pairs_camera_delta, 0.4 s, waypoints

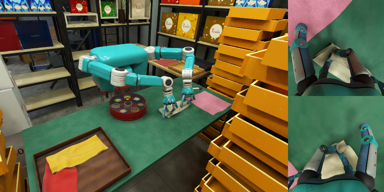R 178 112 1018, 19 94 29, -66 -9 74, 0, tips 0 -1 121, 75 0 122, 0 9 121, -76 0 122. L 323 49 1133, 11 93 34, 63 20 -75, 1, tips 0 3 121, 84 0 117, 0 -11 123, -75 0 122. Base. Camera 648, 4 -85 -52

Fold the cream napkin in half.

R: position x=+0 y=+0 z=+0 rotation rx=+0.0 ry=+0.1 rz=+0.0 thumb thumb_x=+0 thumb_y=+21 thumb_z=-17 index index_x=+0 index_y=+0 index_z=+0 middle middle_x=+0 middle_y=-30 middle_z=-26 ring ring_x=+0 ring_y=+0 ring_z=+0 | L: position x=+0 y=+0 z=+0 rotation rx=+0.0 ry=+0.1 rz=+0.0 grip=+37 thumb thumb_x=+0 thumb_y=+41 thumb_z=+10 index index_x=+13 index_y=+0 index_z=-10 middle middle_x=+0 middle_y=+1 middle_z=+0 ring ring_x=+0 ring_y=+0 ring_z=+0 | base forward=+0 left=+0 turn_left=+0.0
